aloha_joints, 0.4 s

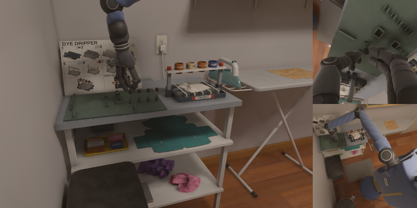R joints 56 91 -86 82 -69 -2 149, 386 -943 91, -17 -10 -98, 39 -92 2, 17, tips 0 -20 175, 15 19 177, -15 21 177. Torso joints 924. Base. Camera 619 -34 402, -34 -86 -39, -93 37 0
[0.977, 1.596, -1.509, 1.429, -1.201, -0.043, 2.594, 0.11, 0.000, -0.020, 0.175, 0.015, 0.019, 0.177, -0.015, 0.021, 0.177, 0.924, 0.000, 0.000, 0.000]

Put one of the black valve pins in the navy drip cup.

[0.966, 1.588, -1.516, 1.419, -1.184, -0.041, 2.594, 0.10, 0.000, -0.018, 0.176, 0.015, 0.017, 0.177, -0.015, 0.019, 0.177, 0.924, 0.000, 0.000, 0.000]
